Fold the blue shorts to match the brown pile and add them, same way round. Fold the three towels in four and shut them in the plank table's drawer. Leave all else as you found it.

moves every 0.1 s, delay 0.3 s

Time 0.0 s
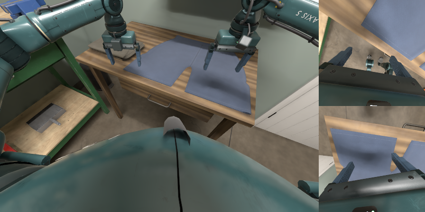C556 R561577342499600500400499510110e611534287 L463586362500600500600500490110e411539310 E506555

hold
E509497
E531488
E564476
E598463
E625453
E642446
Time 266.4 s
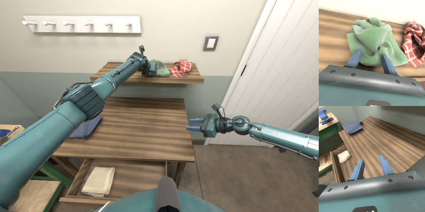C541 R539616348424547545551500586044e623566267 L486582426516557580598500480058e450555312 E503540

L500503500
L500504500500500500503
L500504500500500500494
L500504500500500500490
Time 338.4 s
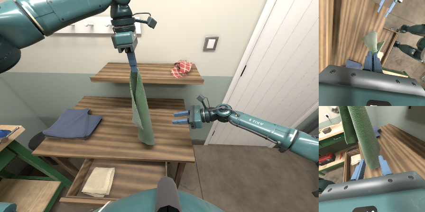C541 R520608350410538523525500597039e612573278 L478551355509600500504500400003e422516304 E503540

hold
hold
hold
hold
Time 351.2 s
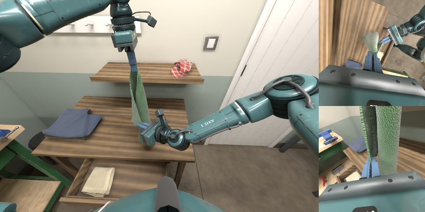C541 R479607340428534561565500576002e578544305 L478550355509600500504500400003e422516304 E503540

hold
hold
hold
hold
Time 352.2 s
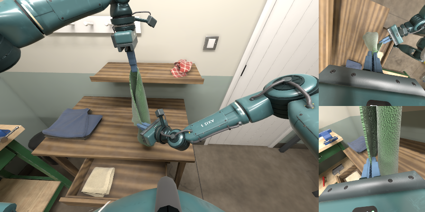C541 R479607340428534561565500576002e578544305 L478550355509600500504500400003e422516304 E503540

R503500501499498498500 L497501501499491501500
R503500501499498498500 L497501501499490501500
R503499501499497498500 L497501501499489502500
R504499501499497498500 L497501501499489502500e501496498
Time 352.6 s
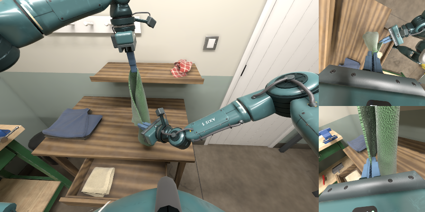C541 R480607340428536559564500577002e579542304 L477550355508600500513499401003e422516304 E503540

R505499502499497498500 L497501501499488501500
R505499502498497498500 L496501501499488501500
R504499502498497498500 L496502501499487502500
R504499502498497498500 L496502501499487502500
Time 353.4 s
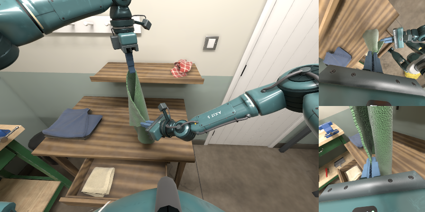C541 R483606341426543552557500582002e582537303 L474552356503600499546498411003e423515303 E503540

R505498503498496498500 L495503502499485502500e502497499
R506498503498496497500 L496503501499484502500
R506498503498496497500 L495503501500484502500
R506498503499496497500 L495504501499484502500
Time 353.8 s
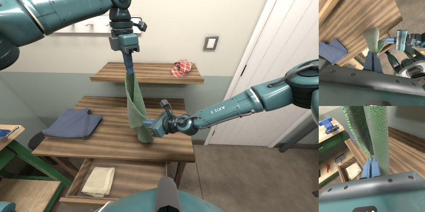C541 R486606343425547548554500584002e584534302 L472553357500600498564498423003e423514303 E503540

R507498504499496497500 L495504502499484502500
R507498504498496496500 L495504502498484502500
R507498504497496496500 L495504501497483501500
R508498504497496495500 L495504501497483501500
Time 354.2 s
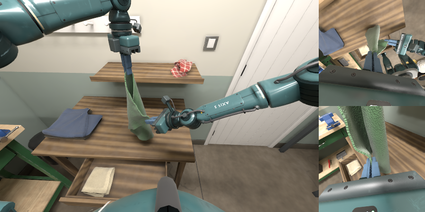C541 R488604344425551542549499587002e586531301 L470554357498600497580500439003e423514303 E503540

R509498505498496494500 L495505501496483500500
R509498506498496493500 L494506501495483500500e502501501
R510497506498496493500 L494506502495483500500
R510497506498496493500 L495506502496483500500
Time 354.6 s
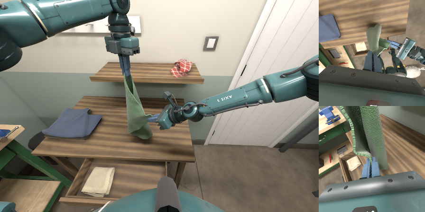C541 R492603346426557536544500590002e586527300 L468556358498600492592499460003e424515304 E503540

R511497506497496493500 L495507501496483500500
R511496507497496493500 L494507502496482500500
R511496507498496493500 L493507502495482500500
R510496507498496494500 L494508502495483500500
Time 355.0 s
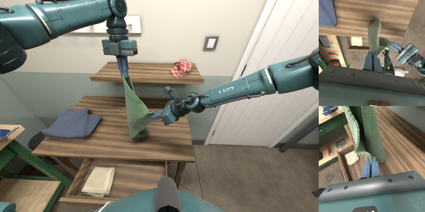C541 R496602348431565530539498592002e584521299 L465559358501599485599497484003e424517305 E503540

R510497506497496494500 L495508502495483500500
R510496507497496493500 L495507502496482501500
R509495507498496493500 L495508502496482501500
R508495506498496494500 L495508502495483500500
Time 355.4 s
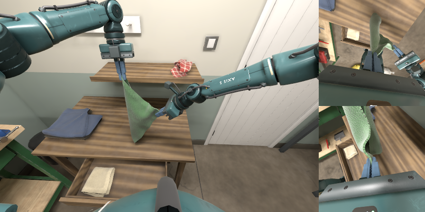C541 R500601351435572524534499594002e582518299 L463562359505598479599497510003e424520306 E503540

R508496506498496494500e496499501 L496508502495483499500e499504501
R507496506498496493500e495499501 L497508502496483499500
R506496505498496492500e493498501 L497509502496483498500
R506495505498496492500e492497501 L497509502496484496500
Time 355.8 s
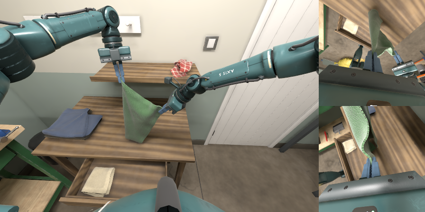C541 R504599354441579518528499596002e580516299 L461566360511596474594499535003e424522307 E503540

R506495505498497492500e491497501 L498509503496484495500
R506495505499497492500e492498501 L499508503497484495500
R506495505499497491500e491498501 L499509502497484495500
R505495505499496491500e490499502 L498508502497484494500
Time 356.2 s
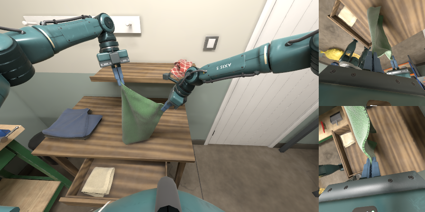C541 R507597356450586512523499597002e576515299 L459569361521594472583498556003e421525306 E503540

R505495505499496492500e490500502 L498509503496484494500
R505495504499497492500e491501502 L498509503497485495500
R505494504499497492500e491501502 L499509503497486495500
R504494504499497493500e491501502 L499508502497486495500
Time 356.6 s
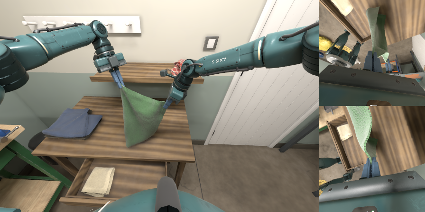C541 R509595358462592508518498598002e573515300 L459574362536590474565495576003e415528305 E503540

R504495504499497493500e491502502 L499509502497486495500
R504495504499497493500e491502502 L498509503497486496500
R504494503499497493500e492502502 L499509503497487496500
R504494503499497493500e492503502 L499509503497488496500
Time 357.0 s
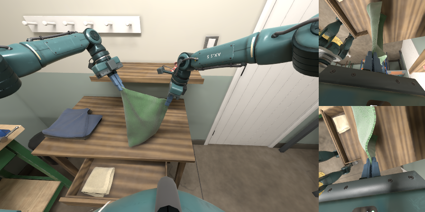C541 R511592360470595506514498599002e569515300 L458577363546586478550495586003e410531303 E503540

R503495503499497493500e492504502 L499509503498488496500
R502495503499497494500e492504502 L499508503498488496500
R502495503499498494500e492503501 L499507502498489496500
R502495503499498495500e492504502 L499507502498490496500
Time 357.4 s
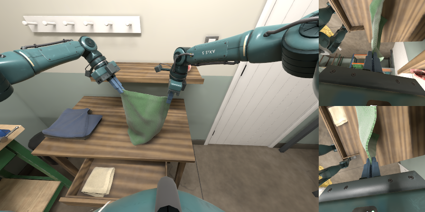C541 R513590361480598503510499599002e565516301 L458581364554582484533496594003e405534301 E503540

R502496503499498495500e492504502 L499507503498490497500
R502496502499498495500e492504502 L499507502498490497500
R502496502500498496500e495504502 L499506502498492497500
R500497501500498497500 L499504501498495498500
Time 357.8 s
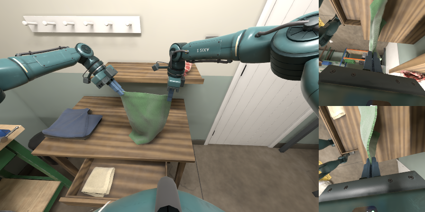C541 R514588362488599501507499600002e562518302 L457584365561579491518498598003e401536299 E503540

L500501501
R500500500500500500500
hold
hold
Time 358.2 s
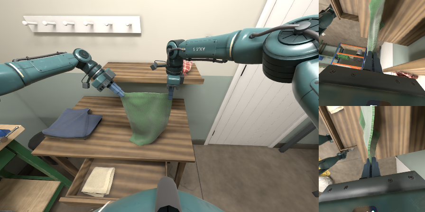C541 R514587363494600501505500600002e560519303 L457586366564577495508500600003e399538298 E503540

hold
hold
hold
hold
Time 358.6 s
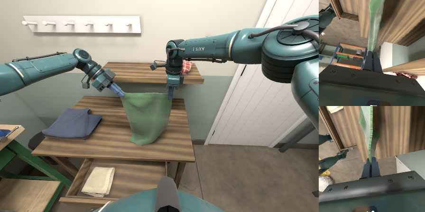C541 R514587363493600501505500600002e560519303 L457586366564577495508500600003e399538298 E503540

hold
hold
hold
R501495499 L499494499
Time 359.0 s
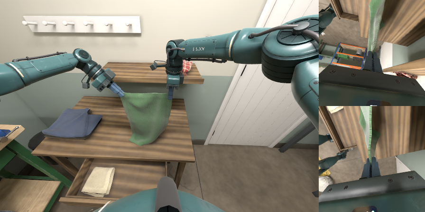C541 R514587363493600501505500600002e560519303 L457586366564577495508500600003e399538298 E503540

R501489499 L499489499500499500500
R501484498500499501500 L499484498
R501482498 L498482498500499499500
R502480498500500501500 L498480498
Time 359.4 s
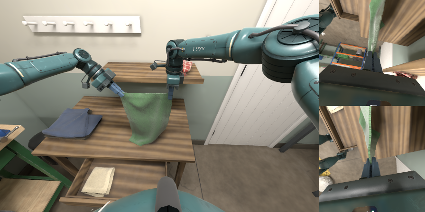C541 R514585363493600501505500600002e561518302 L457584365564577495508500600003e399537297 E503540

R502479498500500501500 L498480498500499499500
R502479498499500501500 L498479498500498499500
R502479498499500501500 L498478498
R501480498500500501500 L498479498500499499500
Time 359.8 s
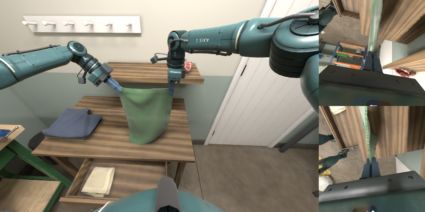C541 R515577362492600501505500600002e562514301 L456576365565576496507500600003e398534296 E503540

R501481498 L498481498500499499500
R501484498500499501500 L498484498e499491497
R501487499 L499486498500499499500
R501492499500500501500 L500492499
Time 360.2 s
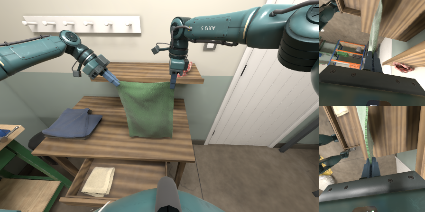C541 R516569361490600501505500600002e563511299 L455568364566575497506499600003e396531294 E503540

hold
hold
hold
hold
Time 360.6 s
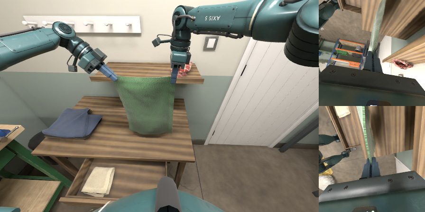C541 R516564360489599501505500600002e564509298 L455563363567574497505499600003e396529294 E503540

hold
hold
hold
hold
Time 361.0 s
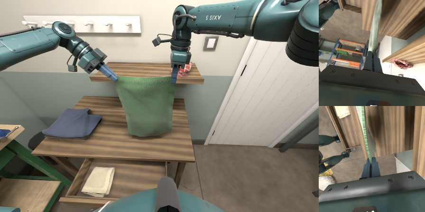C541 R516564361489599501505500600002e564509298 L455563363567574497505499600003e396529294 E503540

hold
hold
hold
hold
